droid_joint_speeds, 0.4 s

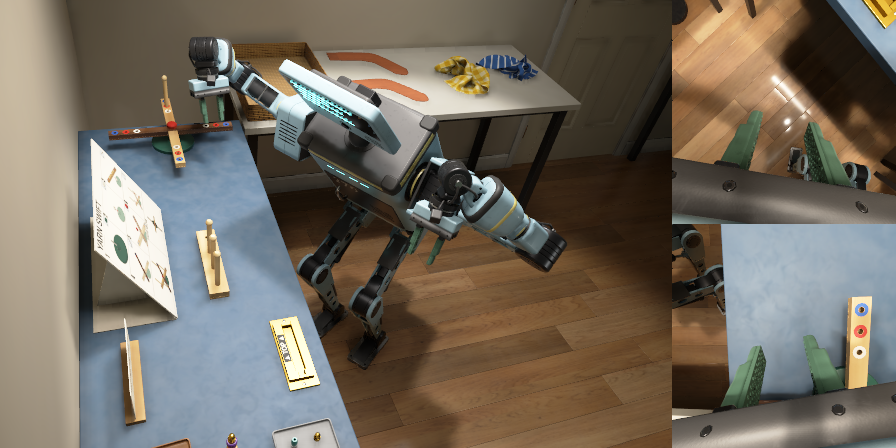R joints -46 77 127 118 125 -115 -38, 296 -459 174, 11 27 -96, 92 -38 0, 40. L joints 156 77 -71 130 110 -110 56, 385 349 193, 34 0 -94, 0 -100 -1, 44. Torso joints 227. Base. Camera 1388 703 1147, -65 -39 -65, -60 79 12

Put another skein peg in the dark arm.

[0.02, 0.68, -0.07, 0.10, 0.02, 0.18, 0.28, 0.64, 0.01, 0.00, 0.00, -0.01, 0.01, -0.01, 0.00, 0.60, -0.003, 0.000, 0.000, 0.000]
